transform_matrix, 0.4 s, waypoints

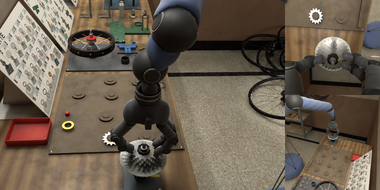R 735 -448 119, 1 -1 -100, -77 64 -1, 50, tips 0 -36 163, 15 36 165, -15 36 165. Base. Camera 1137 -88 728, -58 -53 -62, -70 71 4
matrix: -0.641 -0.767 0.006 0.735 -0.767 0.641 -0.009 -0.448 0.003 -0.010 -1.000 0.119; gripper: 0.050; thumb: 0.000 -0.036 0.163; index: 0.015 0.036 0.165; middle: -0.015 0.036 0.165
base: 0.000 0.000 0.000

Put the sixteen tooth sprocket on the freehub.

matrix: -0.649 -0.760 0.013 0.734 -0.761 0.649 -0.006 -0.448 -0.004 -0.014 -1.000 0.137; gripper: 0.061; thumb: 0.000 -0.042 0.167; index: 0.015 0.041 0.169; middle: -0.015 0.041 0.169
